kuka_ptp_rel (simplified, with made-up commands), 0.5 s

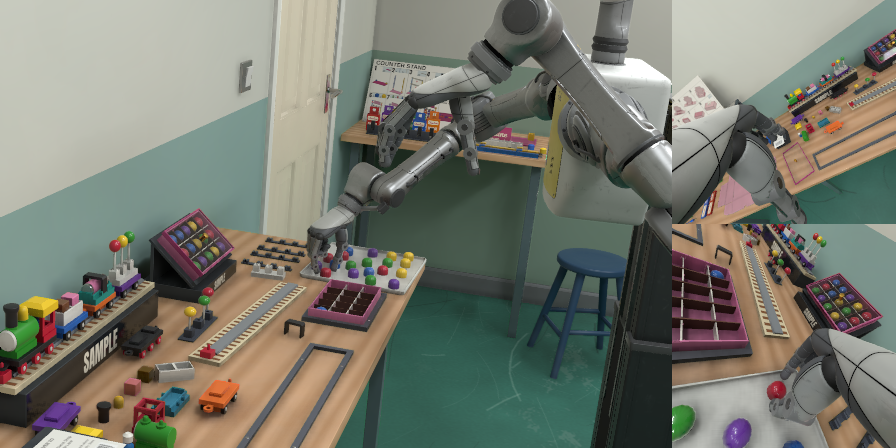R joints 35 66 -70 101 51 -25 17, 587 -326 28, 0 0 -100, 77 63 0, 18, tips 15 27 134, 16 75 135, 6 47 79, -11 43 71. L joints -27 77 70 133 96 -96 26, 350 540 506, 0 0 -100, -100 0 0, 104, tips 9 10 133, 25 -112 135, 6 -113 135, -11 -113 131. Torso joints 835. Base. Camera 324 1904 802, 11 -95 -28, -99 -13 8

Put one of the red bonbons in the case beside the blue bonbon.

R: PTP_REL {A1 0.03, A2 -0.01, A3 -0.03, A4 -0.04, A5 0.05, A6 0.01, A7 -0.03}
R: GRIP(8.3)
R: SET_thumb({thumb_x 1.0, thumb_y 7.2, thumb_z 0.0})
R: SET_index({index_x 0.4, index_y -7.2, index_z 0.2})
